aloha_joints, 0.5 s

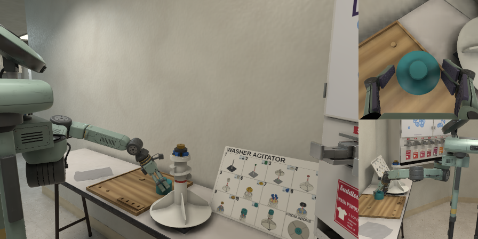R joints -70 104 102 119 94 39 -19, 758 13 794, 47 -32 -82, -56 -83 0, 100. Torso joints 597. Base. Camera 7 -867 1305, 69 71 -16, 72 -70 0
[-1.224, 1.816, 1.777, 2.079, 1.645, 0.685, -0.329, 0.83, 0.597, 0.000, 0.000, 0.000]

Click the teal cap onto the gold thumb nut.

[-1.222, 1.810, 1.787, 2.077, 1.657, 0.681, -0.333, 0.58, 0.597, 0.000, 0.000, 0.000]
